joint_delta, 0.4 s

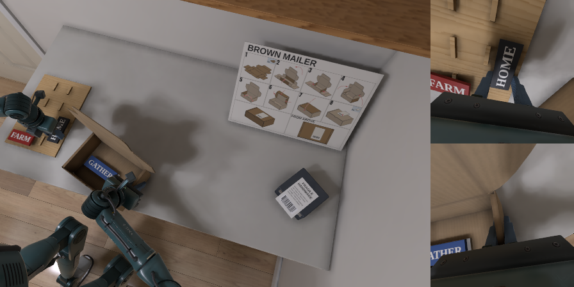R joints 76 38 -81 119 46 -88 78, 491 -113 828, 57 1 -82, 1 -100 0, 9. L joints 88 55 -89 104 89 -90 68, 453 256 823, -1 0 -100, 32 -95 0, 41. Torso joints 262. Base. Camera 449 -443 1792, 29 20 -93, 57 -82 0

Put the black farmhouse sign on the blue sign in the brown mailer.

R499500499500497501501498 L542495533494539441452490 B500500500
